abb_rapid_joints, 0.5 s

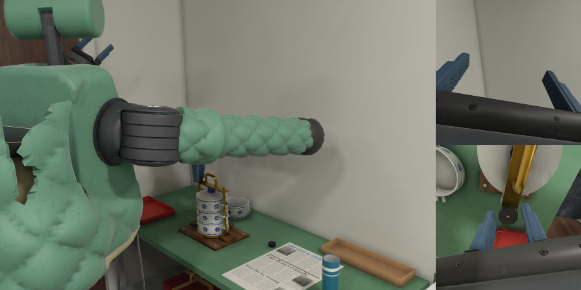R joints 78 25 -90 99 -101 87 161, 750 32 215, 0 0 -100, -100 -5 0, 38. L joints 25 29 16 134 57 -31 156, 655 376 732, 71 -36 60, -20 -93 -32, 110. Torso joints 836. Camera -752 -838 819, 85 45 -27, 45 -89 -3
T_ROB_R: MoveAbsJ [78.4,25.1,-89.8,98.7,-101.5,86.7,161.2], vmax, fine, tool0;
T_ROB_R: g_MoveTo 37.8;
T_ROB_L: MoveAbsJ [24.7,29.4,15.7,134.3,56.8,-30.6,156.2], vmax, fine, tool0;
T_ROB_L: g_MoveTo 110.0;
Set_torso [836.4];

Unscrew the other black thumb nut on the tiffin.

T_ROB_R: MoveAbsJ [78.4,25.1,-89.8,98.6,-101.4,86.8,161.3], vmax, fine, tool0;
T_ROB_R: g_MoveTo 0.0;
